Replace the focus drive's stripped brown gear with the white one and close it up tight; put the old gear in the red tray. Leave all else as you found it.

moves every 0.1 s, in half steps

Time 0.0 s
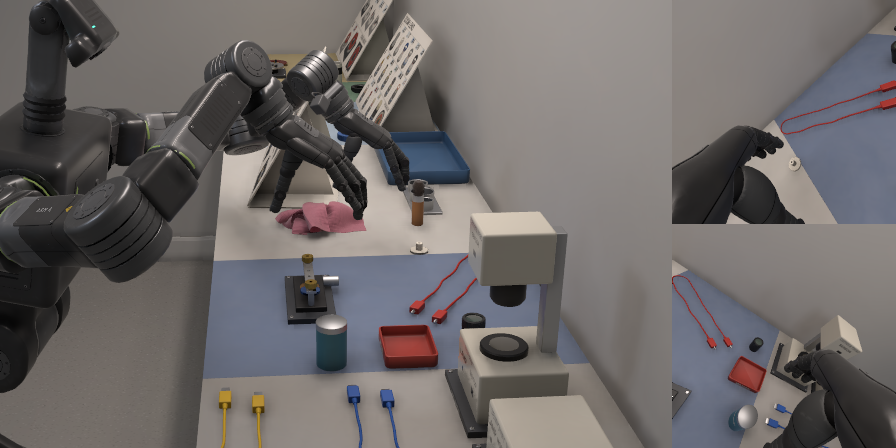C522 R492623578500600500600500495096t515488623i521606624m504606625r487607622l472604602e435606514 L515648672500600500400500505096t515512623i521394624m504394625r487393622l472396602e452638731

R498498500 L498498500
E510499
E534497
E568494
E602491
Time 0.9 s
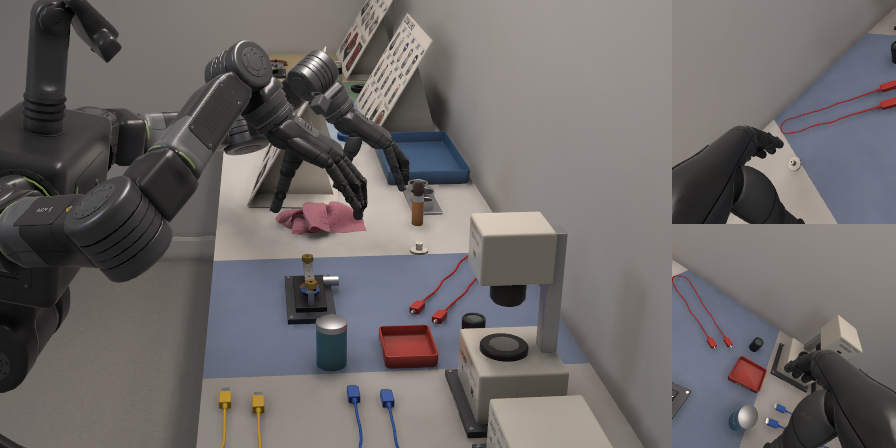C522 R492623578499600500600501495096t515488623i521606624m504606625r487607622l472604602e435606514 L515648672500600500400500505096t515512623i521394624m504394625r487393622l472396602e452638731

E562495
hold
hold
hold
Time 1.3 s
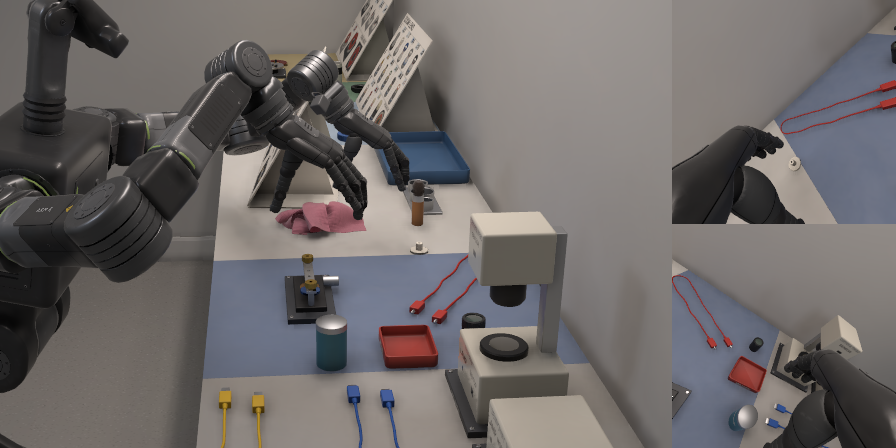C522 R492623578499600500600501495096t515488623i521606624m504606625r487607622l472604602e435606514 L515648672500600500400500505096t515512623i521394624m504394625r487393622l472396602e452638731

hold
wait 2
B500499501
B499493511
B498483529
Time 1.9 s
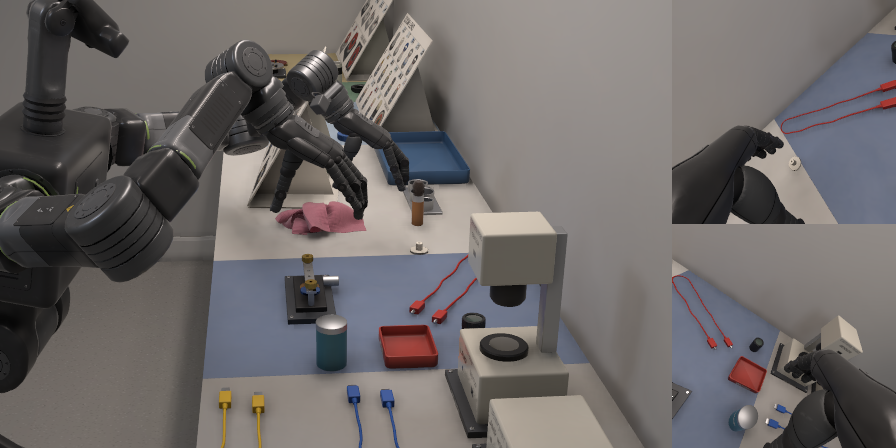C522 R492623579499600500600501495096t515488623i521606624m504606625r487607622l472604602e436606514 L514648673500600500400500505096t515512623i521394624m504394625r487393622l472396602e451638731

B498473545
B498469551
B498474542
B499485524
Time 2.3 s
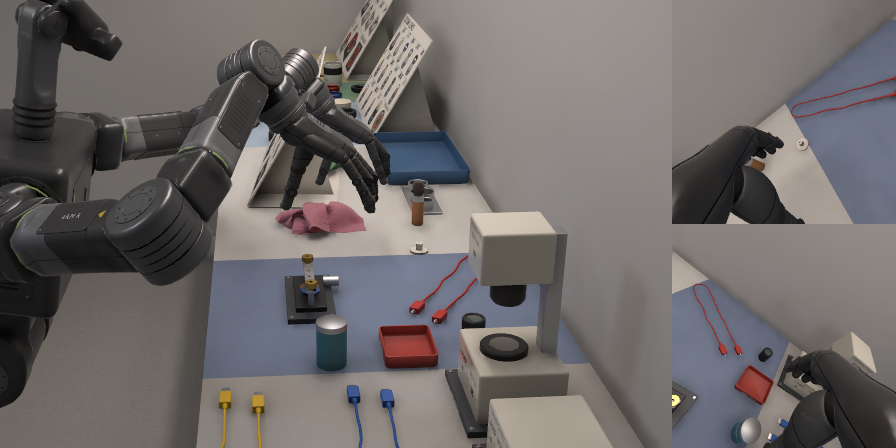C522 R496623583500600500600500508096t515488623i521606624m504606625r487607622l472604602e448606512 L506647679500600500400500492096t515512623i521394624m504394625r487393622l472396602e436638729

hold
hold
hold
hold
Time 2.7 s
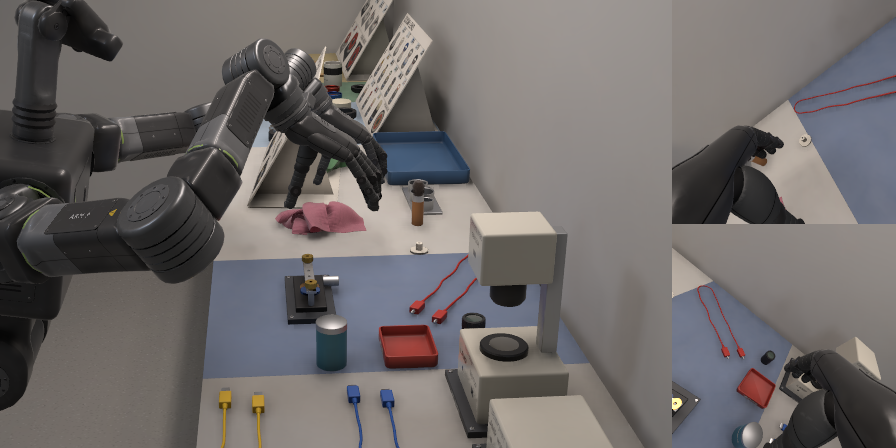C522 R497623585499600500600501510096t515488623i521606624m504606625r487607622l472604602e450606513 L506648681500600500400500490096t515512623i521394624m504394625r487393622l472396602e434638729

hold
hold
hold
hold
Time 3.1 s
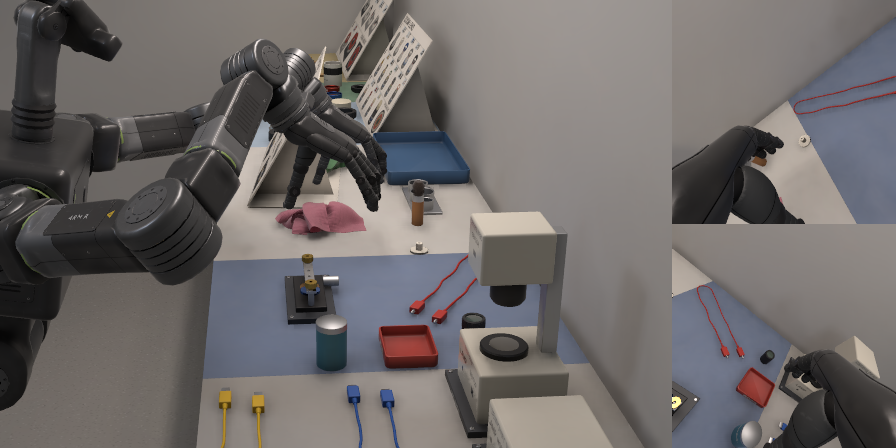C522 R497623584500600500600500509096t515488623i521606624m504606625r487607622l472604602e450606512 L505648680500600500400500491096t515512623i521394624m504394625r487393622l472396602e434638729

hold
E490500
E466499
E432498
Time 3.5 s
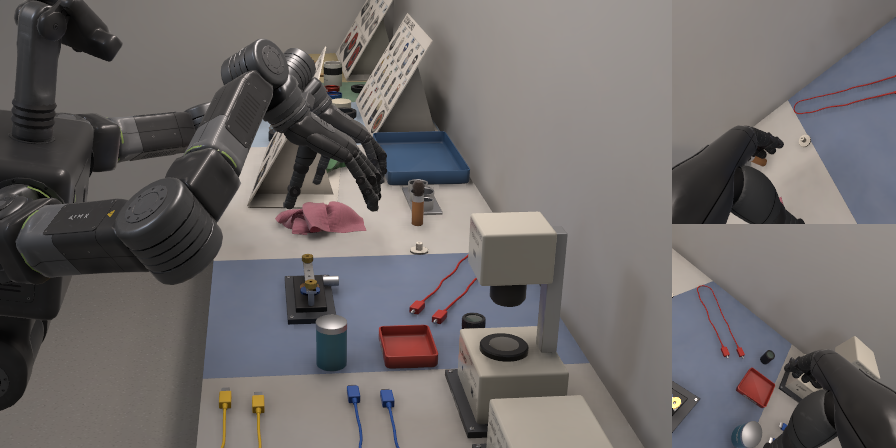C522 R497623584499600500600501509096t515488623i521606624m504606625r487607622l472604602e450606512 L505648681500600500400500491096t515512623i521394624m504394625r487393622l472396602e434638729

E397498
E371497
E356497
E357497
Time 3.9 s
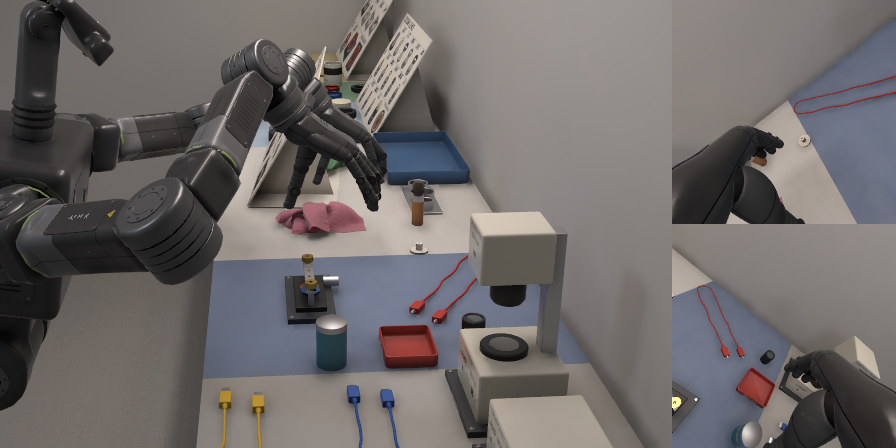C522 R497623584499600500600501509096t515488623i521606624m504606625r487607622l472604602e450606512 L505648681500600500400500491096t515512623i521394624m504394625r487393622l472396602e434638729

E373497
E401498
E437499
hold
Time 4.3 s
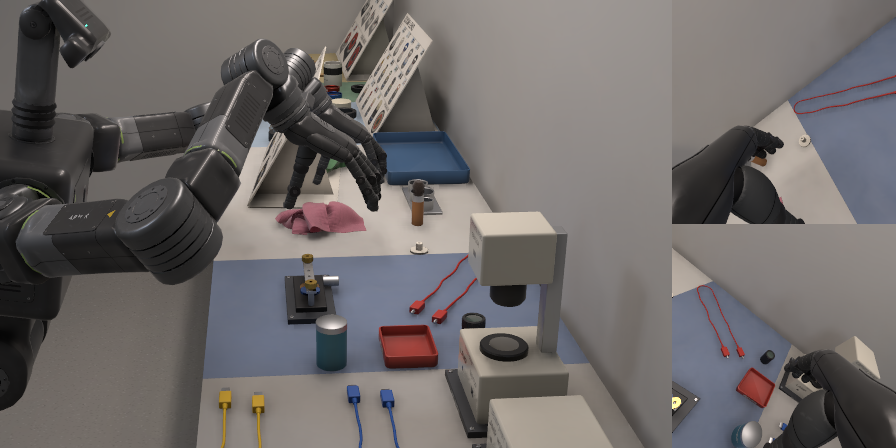C522 R497623584499600500600501509096t515488623i521606624m504606625r487607622l472604602e450606512 L505648681500600500400500491096t515512623i521394624m504394625r487393622l472396602e434638729

hold
hold
hold
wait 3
Li499500500m500505500r500501500
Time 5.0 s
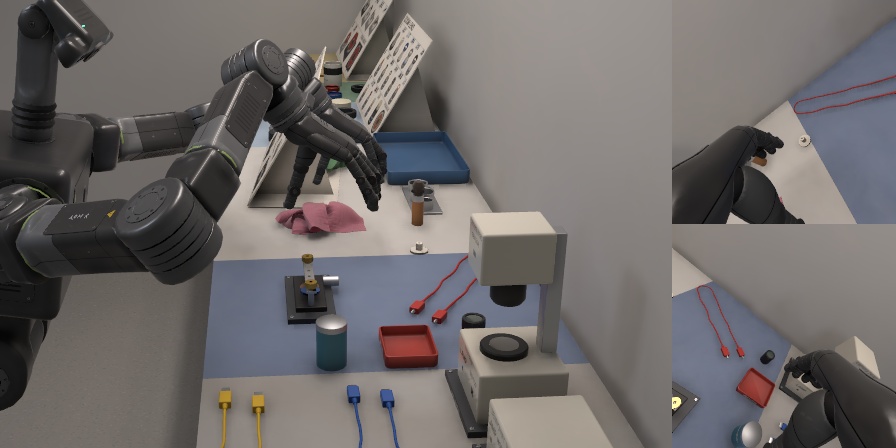C522 R497623584499600500600501509096t515488623i521606624m504606625r487607622l472604602e450606512 L505648681500600500400500491096t515512623i521394624m504394625r487393622l472396602e434638729

Li497500500m500529496r500518501l500505503
Li496500500m501553477r500547490l503533506
Li495500500m502552460r502562461l507560489
Lm502531456r503544450l507557460
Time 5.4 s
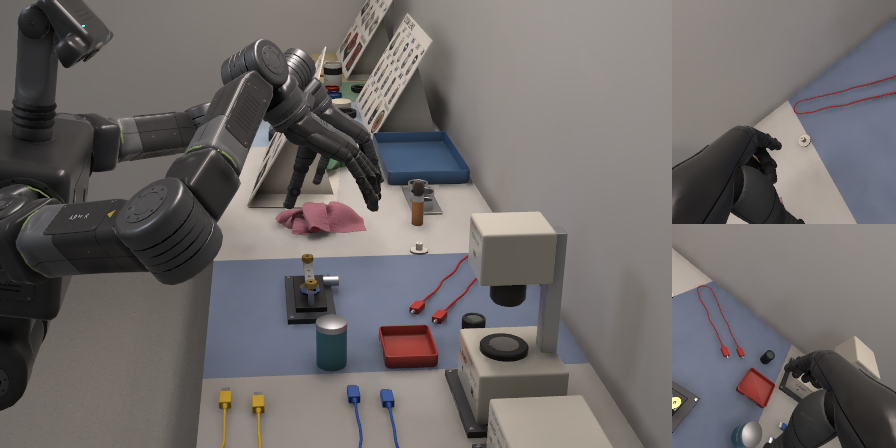C522 R497623584499600500600501509096t515488623i521606624m504606625r487607622l472604602e450606512 L505648681500600500400500491074t515512623i516395624m505451594r489453597l477445601e434638729

Lm501511472r502518458l502529455
Ll501505470
Lm500500496l500499491
Lr500500497l501500496
Lm500500499
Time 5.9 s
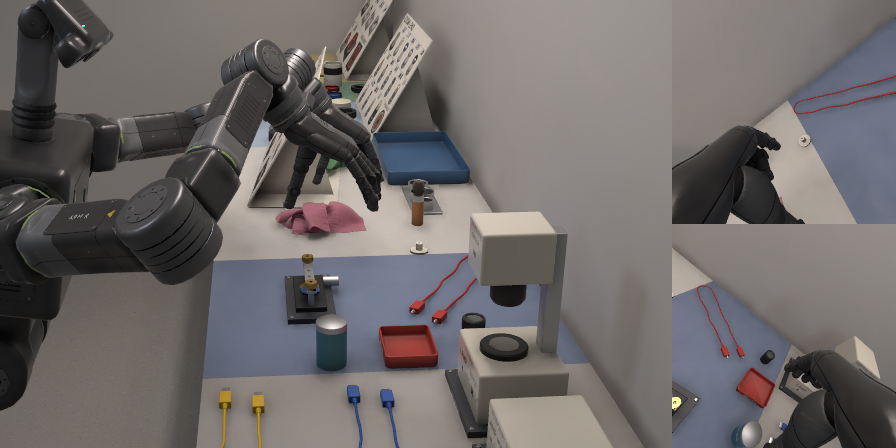C522 R497623584499600500600501509096t515488623i521606624m504606625r487607622l472604602e450606512 L505648681500600500400500491072t515512623i515395624m506456574r490460567l479461561e434638729

Rr500499500
Ri501500500m501500500r500482501l500495503
Ri502500500r501452490l503467506
Ri502500500m502500500r502438461l507440489
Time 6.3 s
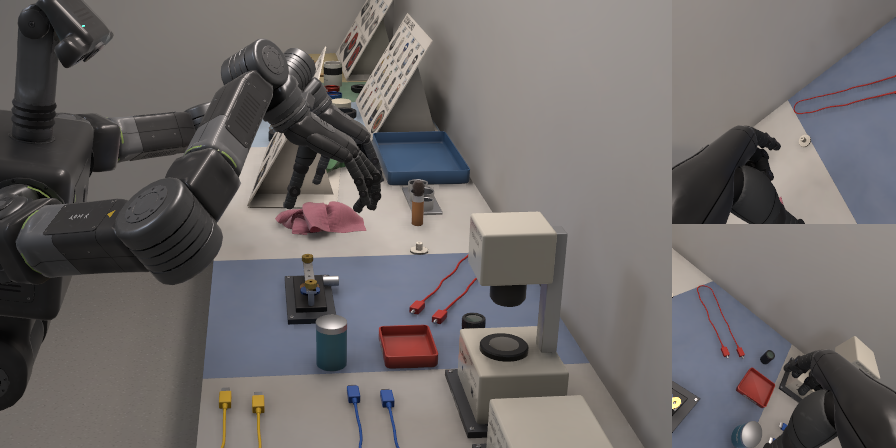C522 R497623584499600500600501509096t515488623i522605624m505606625r488571618l474582609e450606512 L505648681500600500400500491072t515512623i515395624m506457574r490460566l479461560e434638729

Rr502457449l507443460
Rr501483462l502471455
Rr501498481
Rl500501489
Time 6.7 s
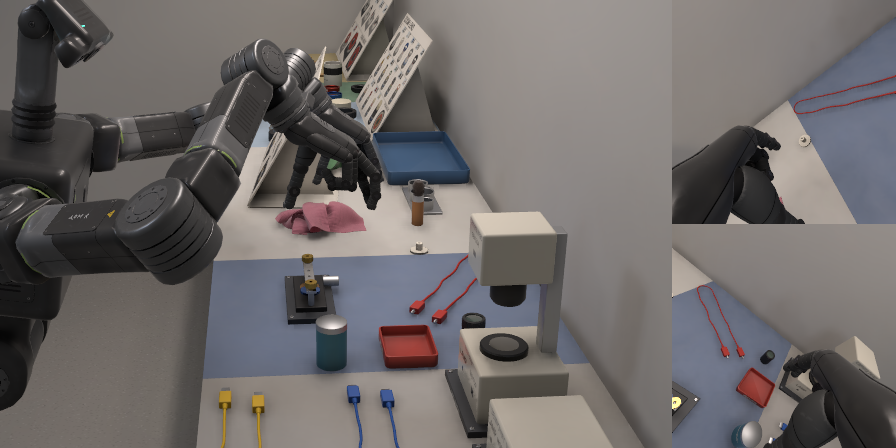C522 R497623584499600500600501509096t515488623i523606624m506606625r490540569l478539563e450606512 L505648681500600500400500491072t515512623i515395624m506457574r490460566l479461560e434638729

Rr500500495l501500495
hold
Rr500500499
hold
Rt500502501i500495501m500498500 L496498500t500498501i500508502
R495506508t500507501i500489501m500492500 L482498506t500493502i500513502
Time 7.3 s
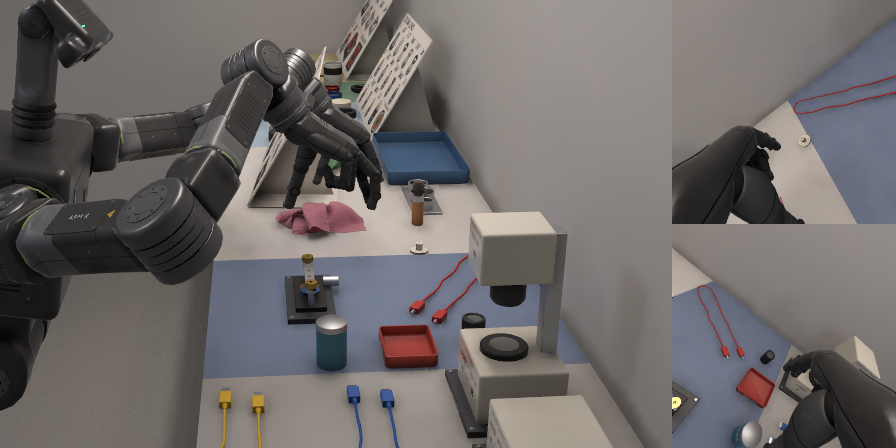C522 R497623584499600500600501509096t515488623i523604625m506606625r490540566l479539559e450606512 L505648681500600500400500491071t515512623i515396624m506457574r490460566l479461560e434638729

R490518519t500511501i501486501m500488500 L465500513t500488501i500516497
R483536536t500513501i501488500m500488500 L444502523t500487501i500512494
R478548548t500512500i500489500m500488500 L426504530i500510487
R473562562t500512500i500489500m500488500 L409504536i501511486
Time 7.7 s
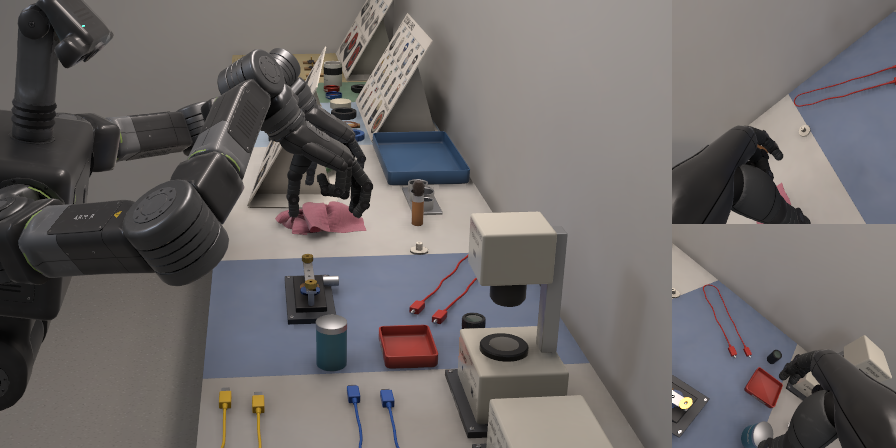C522 R495628588500600500600500509075t515501625i524589626m506593625r490540566l479539559e452608515 L499648683500600500400500490048t515499626i515414621m506457574r490460566l479461560e428639735

R470572571t500512500i500489500m500488500 L395504541t500499497i501510489
R468576577t500511500i500496500m500489500 L387504544t500495493i500503495
R468576575t500504500i500496500m500495500 L385506546t500490485i500502499
R473564564t500503500m500496500 L393506541t500489484i500503500
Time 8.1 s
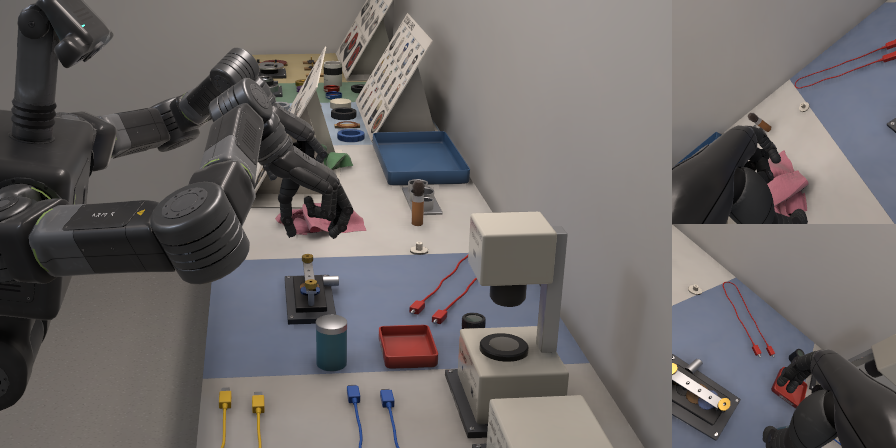C522 R489643603500600500600500509048t515515625i524578626m506578625r490540566l479539559e458611523 L477650692501600500400501490035t516490618i516424608m506457574r490460566l479461560e411639745

R477556554t500503500i500497500 L403504536t501490488
R483542540t501521496i499489498m500489497r500500498l500500498 L422502529t500498501i501504499l500500499
R486530529t500501500i500499500m500499500r500500499l501500500 L440500521t500488499i502514495m500500498r500499498l500500498
R493518515i500503500m500502500r500500501l500500501 L463500511t500498498i500499500m500500501r500499500l500500499
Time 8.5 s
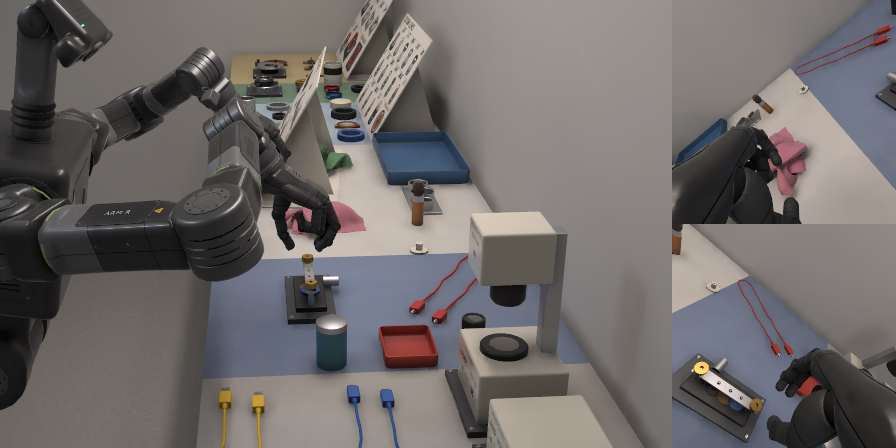C522 R486652612500600500600500509029t516527623i523570625m506571624r490540565l479539558e462614530 L462651698500600500400500490022t516481610i517432606m506457574r490460565l479461559e392635752

Rr500500501l500500501 L482498504t500501496i499496501m500500501r500500501
Lt501504498l500500501
Lt501500500
hold
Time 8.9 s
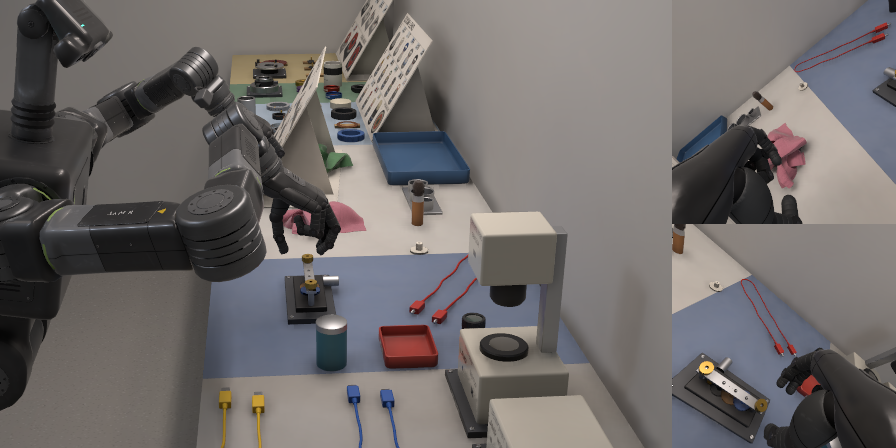C522 R485653613499600500600501509044t515517625i524576625m506576625r490540566l479539560e463615531 L460651699500600500400500491023t516481606i517428607m506457575r490460566l478461559e389634752

hold
hold
R496494496 L496496498
hold
hold
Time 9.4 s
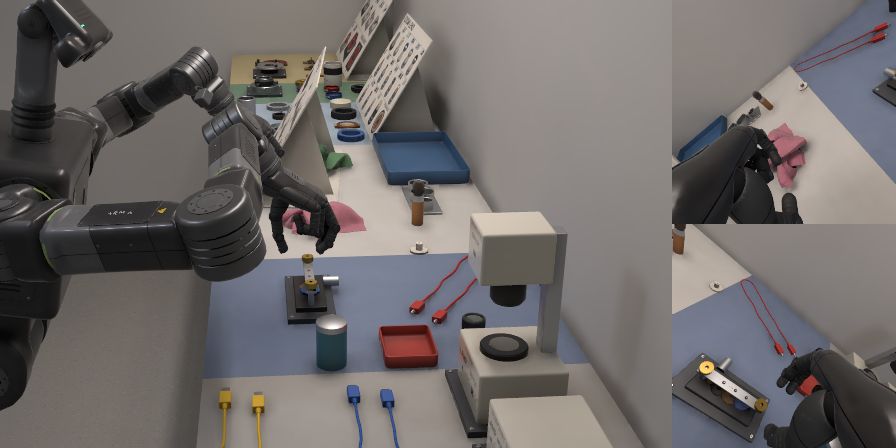C522 R485653613500600500600500509044t515517625i524577625m506576625r490540566l479539560e462614531 L459651699500600500400500491022t517479607i517428607m506457575r490460566l478461560e389634752

L498496498
hold
hold
R500510496
R501522494
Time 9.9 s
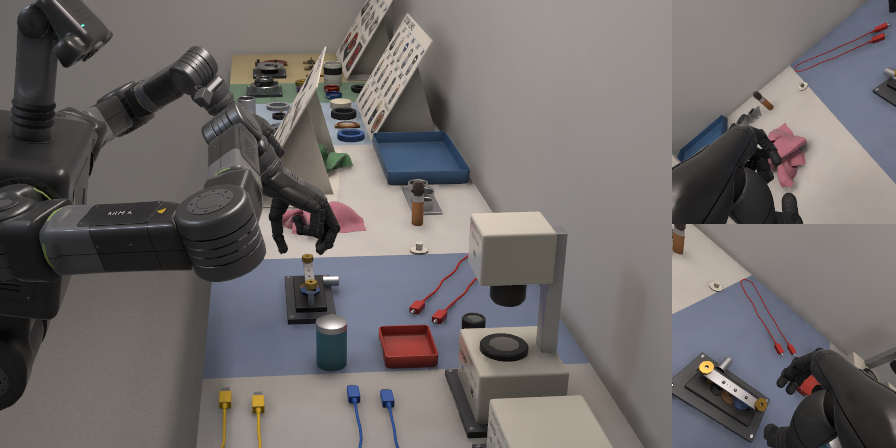C522 R485654612500600500600500509044t515517625i524577625m506576625r490540566l479539560e462615531 L459650699500600500400500491022t517479607i517428607m506457575r490460566l478461560e389634752

R505538490500502498500
R507548487
R507554485
R505552486502502500500
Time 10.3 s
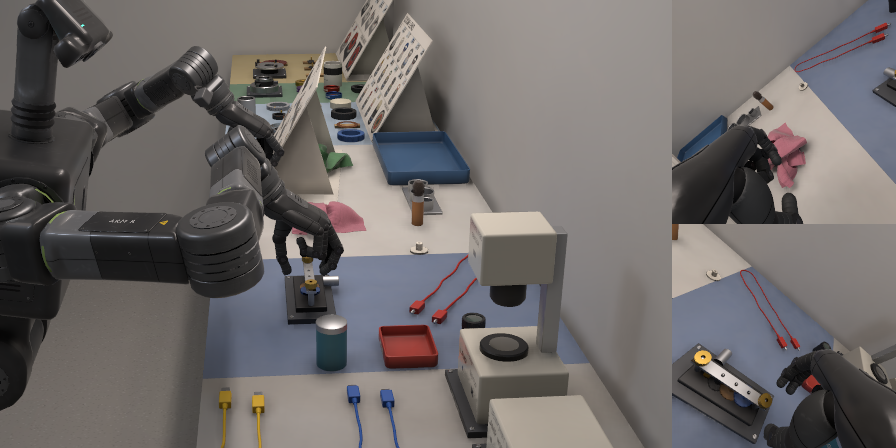C522 R487663610500600500600500509044t515517625i524577625m506576625r490540566l479539560e462619529 L459650699500600500400500491022t517479607i517428607m506457575r490460566l478461560e389634752

R501542484
R492530483500502500500
R479514486
R467506493
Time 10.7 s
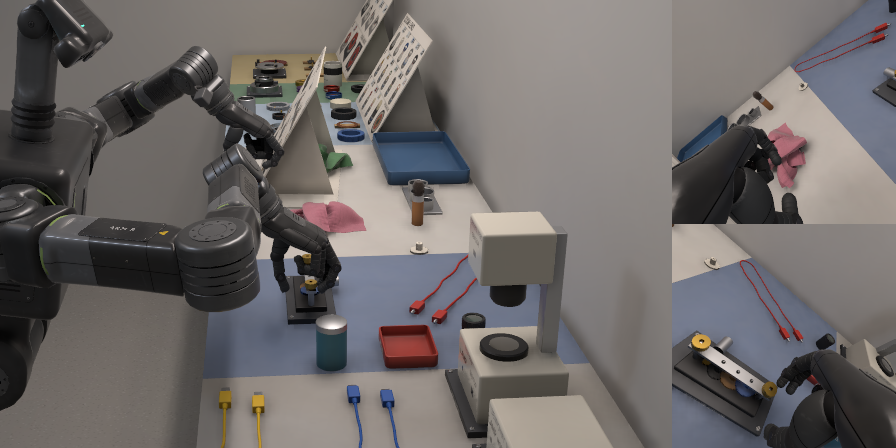C522 R485668608500600500600500508044t515517625i524577625m506576625r490540566l479539560e462623527 L459650699500600500400500491022t517479607i517428607m506457575r490460566l478461560e388634752

R471500511
R482498526i500499500
R489498539
R490498547i502492500
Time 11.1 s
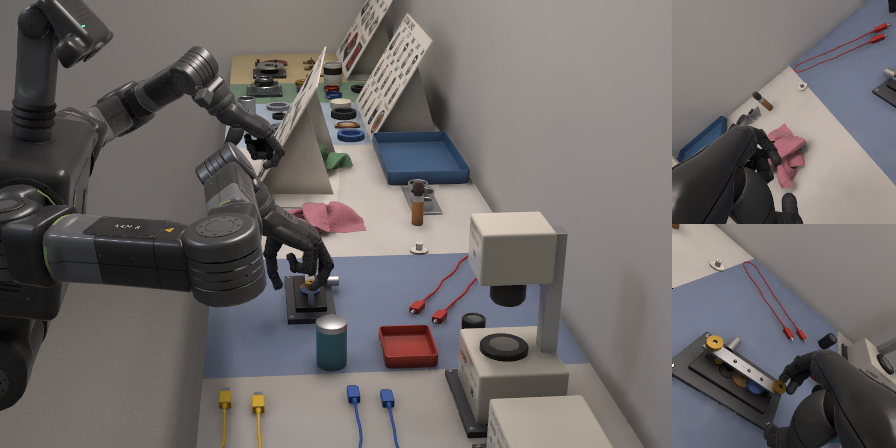C522 R483668612501600500600499506049t515517625i523585626m506577625r490540566l479539560e463623530 L460650699500600500400500491022t517479607i517428607m506457575r490460566l478461560e389634752

R490498547i502488500
R492498545i500489499
R507498532i500497499m502491499
R525498506i499502500m501489499
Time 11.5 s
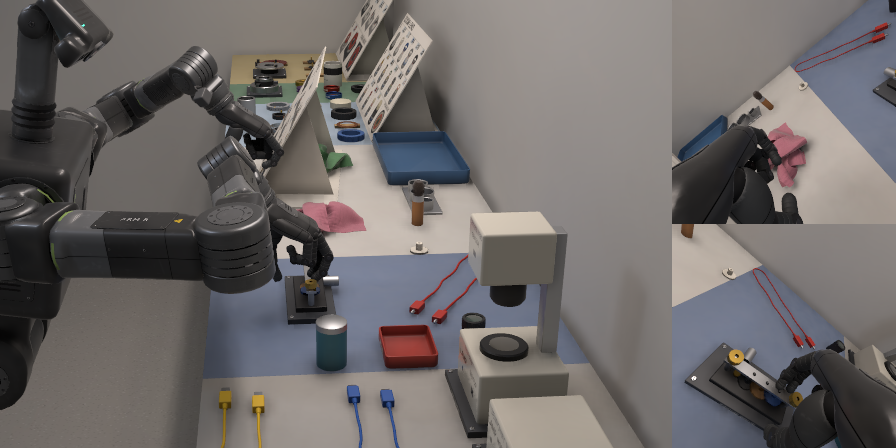C522 R483668619500600499600500507043t515517625i524573625m506577625r490540566l479539560e466622538 L459650699500600500400500490022t517479607i517428607m506457575r490460566l478461560e388633752

R529496457m501496500
R515498418m500500501
R490498425i500501500m500502500
R471498462
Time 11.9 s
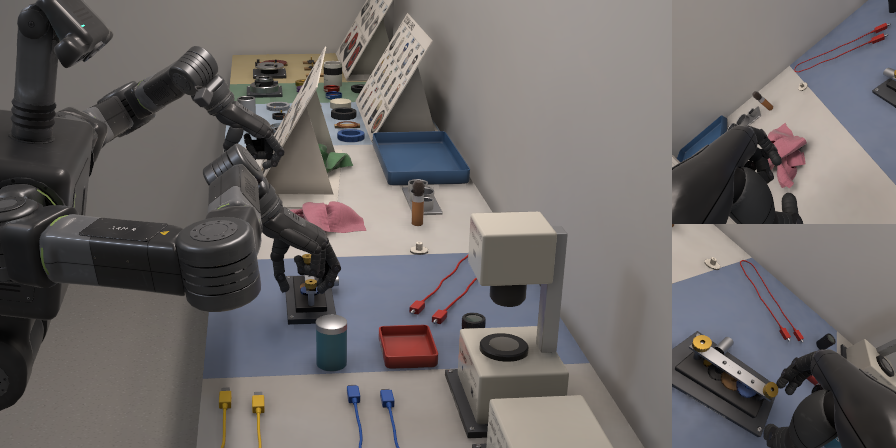C522 R485668608500600500600500507044t515517625i523576625m507576625r490540566l478539560e462623527 L459650699500600500400500491022t517479607i517428607m506457575r490460566l478461560e389634752

R470498507
R482498530
R489498541i501497500
R490498547i502493500
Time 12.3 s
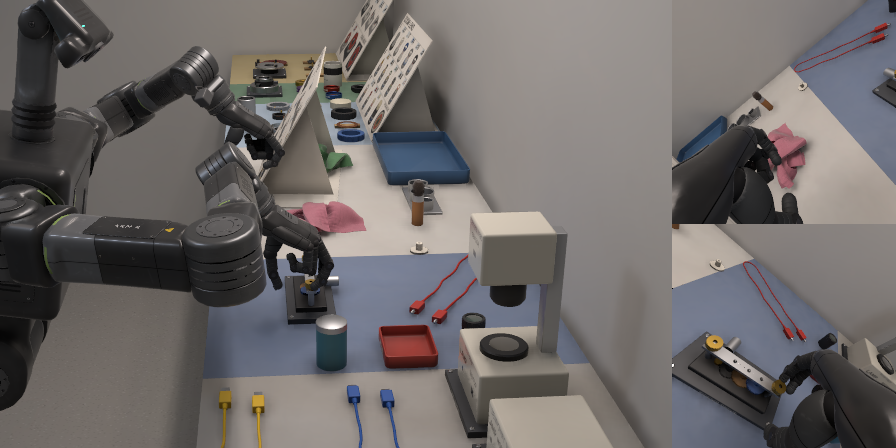C522 R483668612501600500600499506049t515517625i523585626m506577625r490540566l479539560e463623530 L460651699500600500400500491022t517479607i517428607m506457575r490460566l478461560e389634752

R490498547i502489500
R492498547i500489499
R507498534i500496499m501491499
R525498508i500501500m500489499
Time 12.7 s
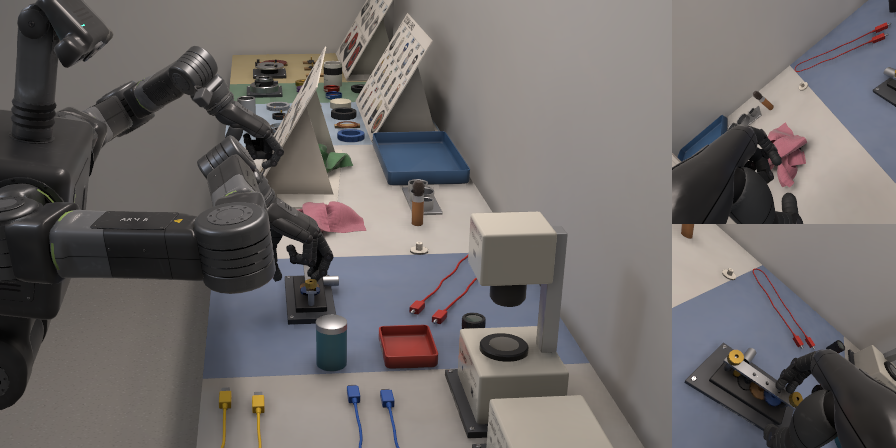C522 R483668619500600499600500507043t515517625i524573625m506577625r490540566l479539560e466622538 L459650699500600500400500490022t517479607i517428607m506457575r490460566l478461560e388633753

R529498457m500496500
R515500418i500503501m500501500
R490498425m500502500
R471498462
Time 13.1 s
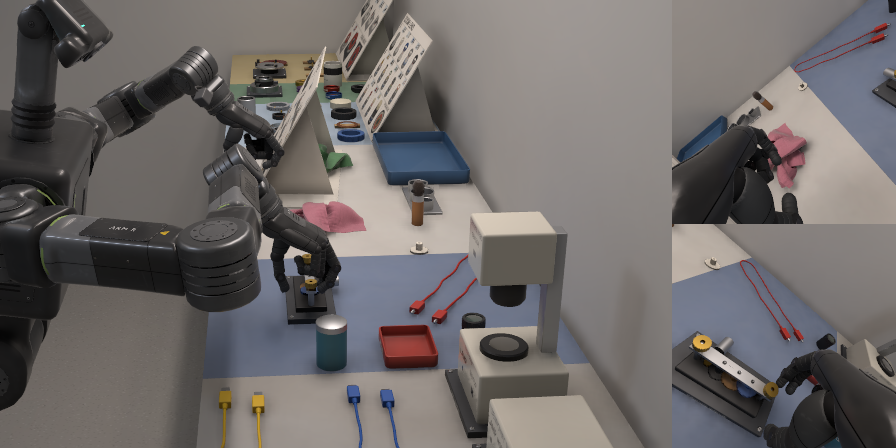C522 R485668608500600500600500507044t515517625i524577626m506576625r490540566l479539560e462623527 L459650699500600500400500491022t517479607i517428607m506457575r490460566l478461560e389634752

R470496507
R482498530
R489498541i500495499
R490498547i501492499
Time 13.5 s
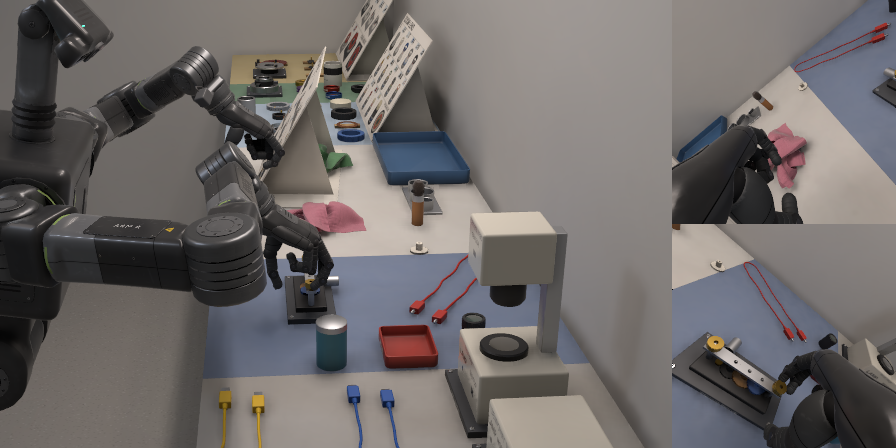C522 R483668612501600500600499506049t515517625i524584626m506577625r490540566l479539560e463623530 L460651699500600500400500491022t517479607i517428607m506457575r490460566l478461560e389634752

R490498545i500488499
R492498545i500489499
R507498532i500496500m502490499
R525498508i500502500m501489498
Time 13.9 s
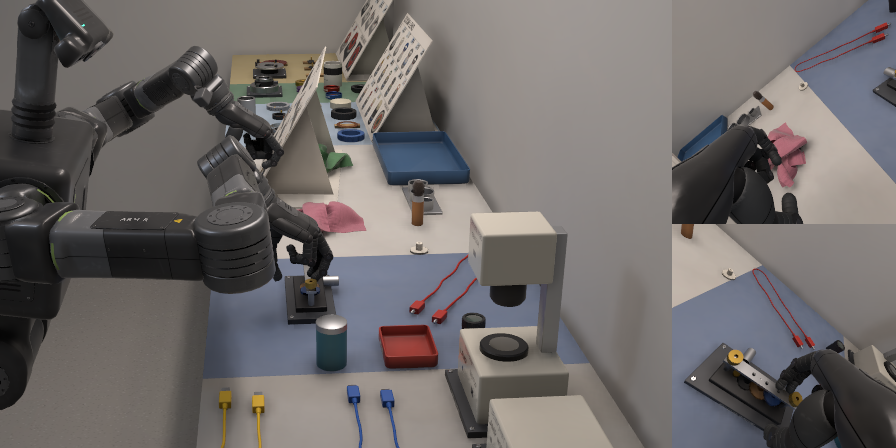C522 R483668619500600499600500507043t515517625i524573625m507576625r490540566l479539560e466622538 L459650699500600500400500490022t517479607i517428607m506457575r490460566l478461560e388633752

R529498459m500496499
R515500420i500503500m500501500
R490500425
R471498460
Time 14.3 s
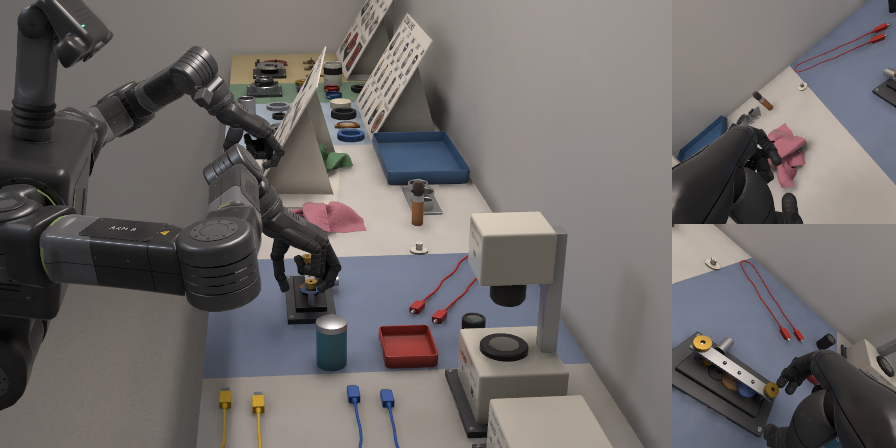C522 R485668608500600500600500507044t515517625i524576625m507576625r490540566l479539560e462623527 L459650699500600500400500491022t517479607i517428607m506457575r490460566l478461560e389634752

R470498507
R482498530
R490498543
R490498547i502493500
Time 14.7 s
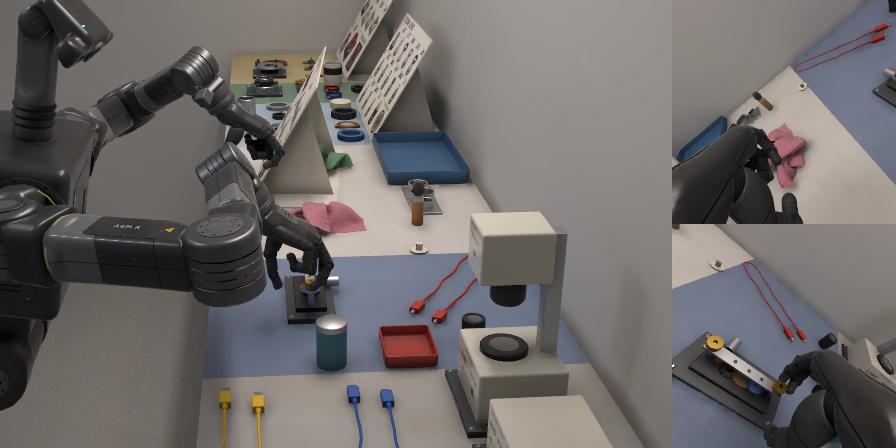C522 R483668612501600500600499506049t515517625i524585625m506578625r490540566l479539560e463623530 L460651699500600500400500491022t517479607i517428607m506457575r490460566l478461560e389634752

R490498545i501488500
R492498545i500489500
R507498532i500497500m501490499
R525498514i500502500m500489498
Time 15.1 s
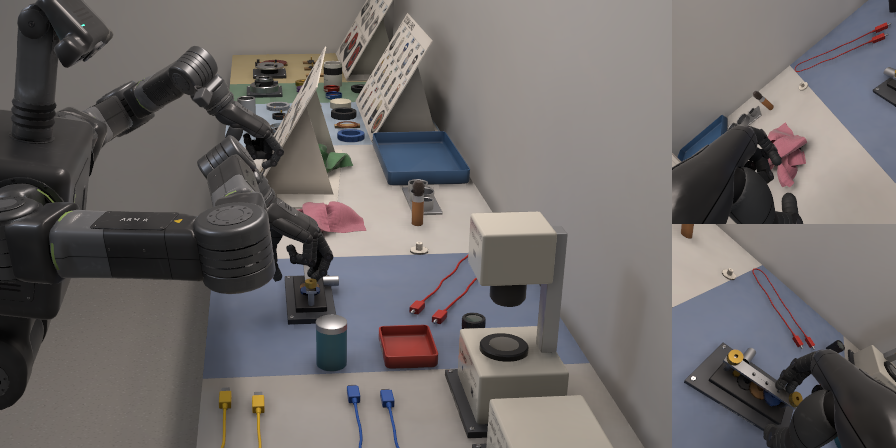C522 R483668619500600499600500507043t515517625i524573625m507576625r490540566l479539560e466622538 L459650699500600500400500490022t517479607i517428607m506457575r490460566l478461560e388633753

R526498502m500496499
Rm500501500
hold
hold
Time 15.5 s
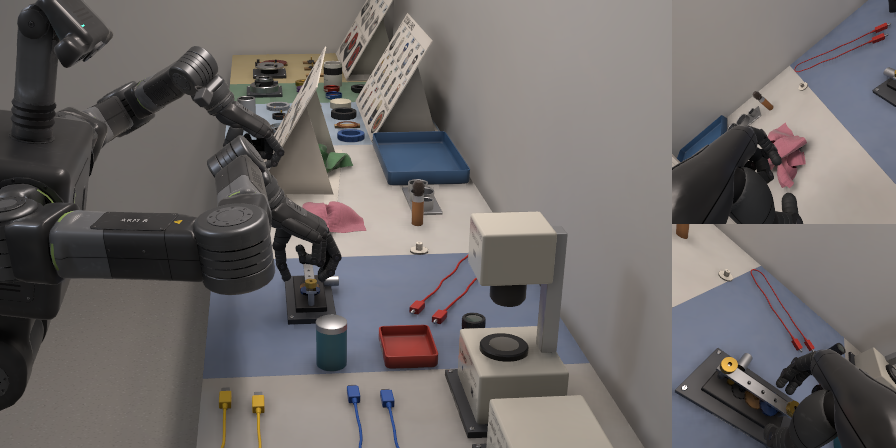C522 R486668619500600500600500507044t515517625i524576625m507576625r490540566l479539560e466623538 L459650699500600500400500491022t517479607i517428607m506457575r490460566l478461560e389634752

hold
hold
R502498456
R501498420
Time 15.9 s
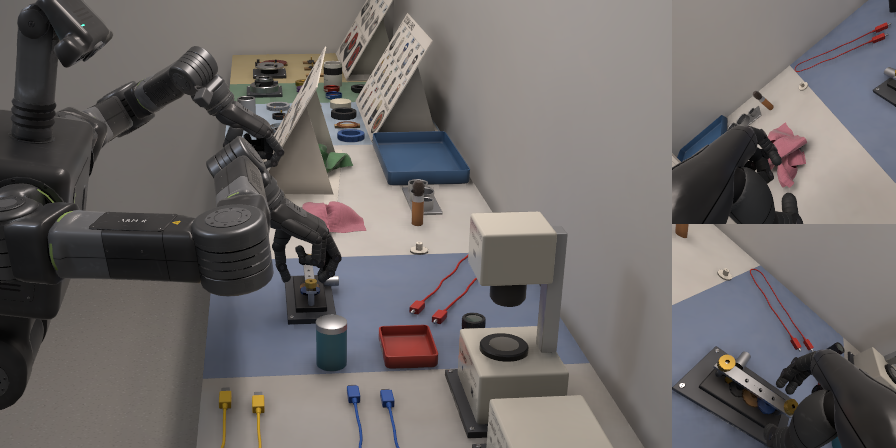C522 R486668616500600499600500508044t515517625i524576625m507576625r490540566l479539560e465623536 L459651699500600500400500491022t517479607i517428607m506457575r490460566l478461560e389634752

R487498419
R471498460
R470498505
R482498530
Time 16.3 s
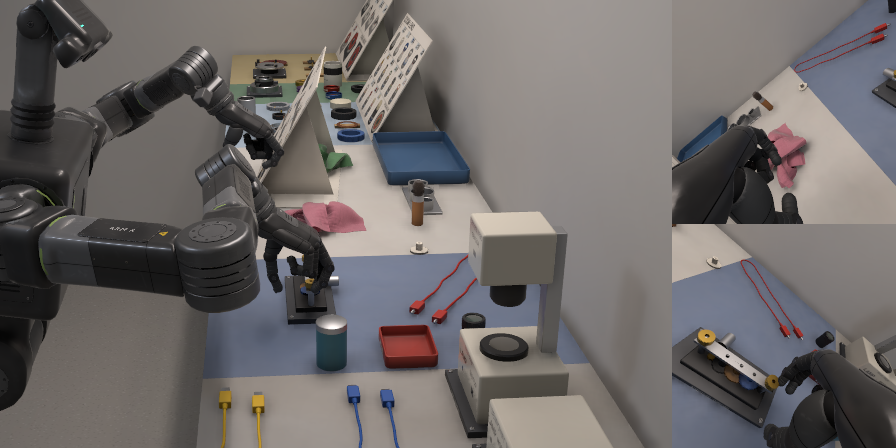C522 R483668608501600500600499507046t515517625i523581626m507576625r490540566l479539560e462623527 L459650699500600500400500491022t517479607i517428607m506457575r490460566l478461560e388634752

R490498543
R490498547i501493499
R490498545i501489499
R492498545i500490499
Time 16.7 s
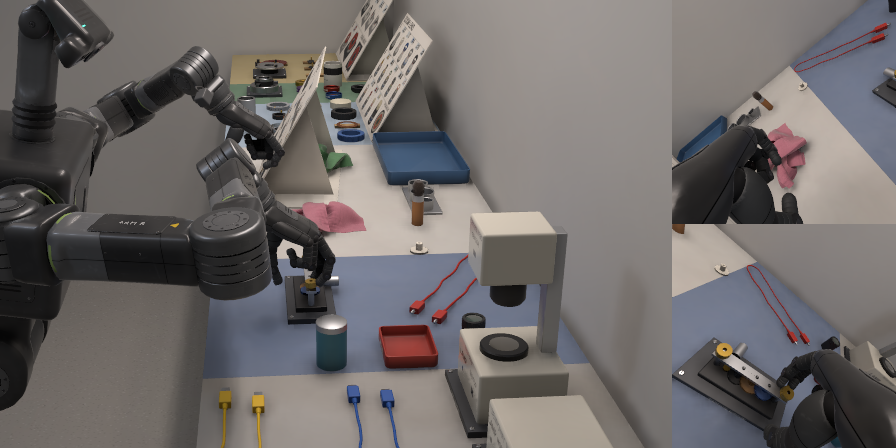C522 R483668616501600500600499507048t515517625i524575625m506585626r490540566l479539560e465622534 L459650699500600500400500491022t517479607i517428607m506457575r490460566l478461560e388633752

R509498531i500497500m501491499
R525498508i500501501m500489499
R529498457502500500500i500503501m500496500
R515500420m500501500
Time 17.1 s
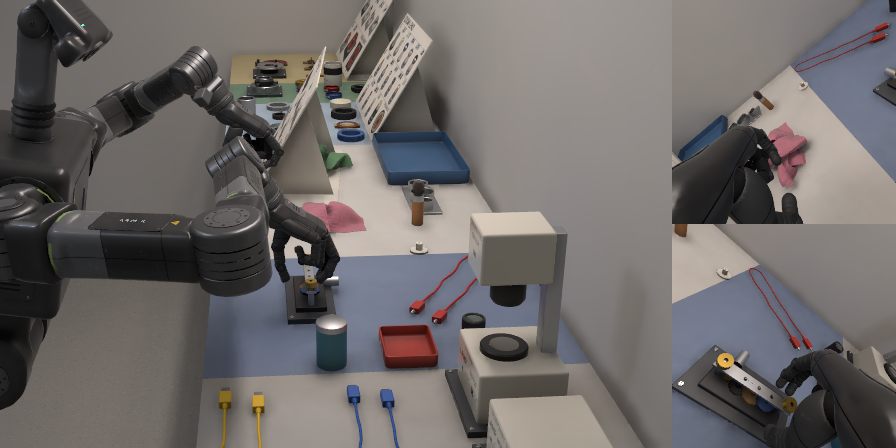C522 R486668615500600500600500507043t515517625i524576626m506574625r490540566l479539560e465623536 L459651699500600500400500490022t517479607i517428607m506457575r490460566l478461560e388634753

R490498427
R471498464
R470498507
R482498528
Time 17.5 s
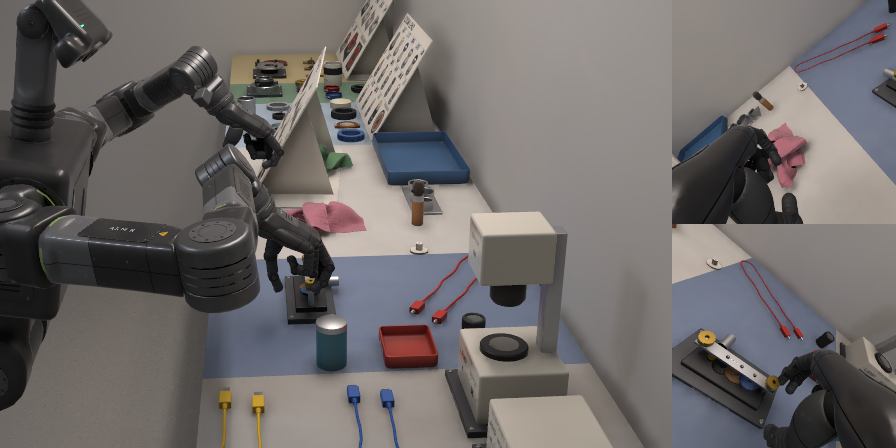C522 R483668608501600500600499507047t515517625i523581626m506576625r490540566l479539560e462623527 L459650699500600500400500491022t517479607i517428607m506457575r490460566l478461560e388634752

R489498541i500495499
R488498547i501492499
R490498545i500489499
R492498543i499490499
